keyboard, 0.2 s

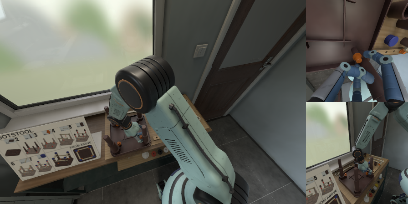R -86 669 286, 37 93 -4, 92 -37 -9, 40, tips 0 29 102, 24 14 147, -24 14 147. Base. Camera 743, 0 75 66, 100 0 0

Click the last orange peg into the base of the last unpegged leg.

> r28 i1 e1
